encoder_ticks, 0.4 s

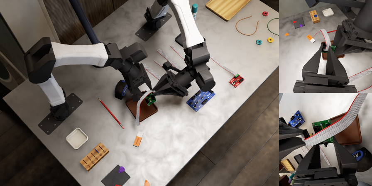R joints 61 -1 120 37 104 -95, 306 -31 97, 41 23 -88, -37 -84 -39, 39. L joints 26 26 93 53 33 83, 339 -26 148, -30 -79 -53, -84 49 -24, 16. Camera 684 -456 1246, -31 32 -90, 75 66 -3
2740,2033,3413,2470,3231,968,39,2349,2347,3101,2646,2418,2998,16

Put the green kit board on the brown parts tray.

2740,2033,3413,2470,3231,968,29,2353,2346,3109,2635,2419,3005,6
